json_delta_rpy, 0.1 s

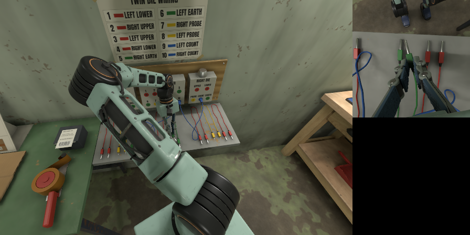R 434 -133 82, -28 3 -96, 5 100 2, 12. Camera -12 96 749, 58 -34 -74, -50 -87 0

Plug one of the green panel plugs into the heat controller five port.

{"arm": {"position": {"x": 6.9, "y": -4.7, "z": 16.3}, "rotation": {"roll": 0.0, "pitch": -0.2, "yaw": 8.1}, "grip": 0.00}}
